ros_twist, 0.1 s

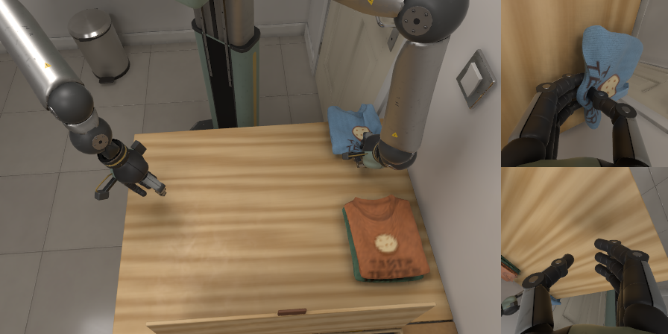R 467 209 134, -11 26 -96, 6 -96 -27, 32, tips 0 -26 145, 23 24 146, 0 24 147, -23 24 146. L 11 594 39, -42 -32 -85, -67 -52 53, 3, tips 0 11 144, 23 -5 146, 0 -10 147, -23 -5 145. Base. Camera 616 627 925, -37 -28 -88, -57 82 -2

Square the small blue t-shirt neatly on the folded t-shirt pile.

right_twist: {linear: {x: 0.000, y: 0.000, z: 0.000}, angular: {x: 0.00, y: 0.00, z: 0.00}}
right_gripper: {position: 0.032}
right_thumb: {thumb_x: 0.000, thumb_y: 0.000, thumb_z: 0.000}
right_index: {index_x: 0.000, index_y: 0.000, index_z: 0.000}
right_middle: {middle_x: 0.000, middle_y: 0.000, middle_z: 0.000}
right_ring: {ring_x: 0.000, ring_y: 0.000, ring_z: 0.000}
left_twist: {linear: {x: 0.052, y: 0.043, z: 0.008}, angular: {x: 0.03, y: -0.07, z: 0.00}}
left_gripper: {position: 0.000}
left_thumb: {thumb_x: 0.000, thumb_y: 0.000, thumb_z: 0.000}
left_index: {index_x: 0.000, index_y: 0.000, index_z: 0.000}
left_middle: {middle_x: 0.000, middle_y: 0.000, middle_z: 0.000}
left_ring: {ring_x: 0.000, ring_y: 0.000, ring_z: 0.000}
cmd_vel: {linear: {x: 0.000, y: 0.000}, angular: {z: 0.00}}
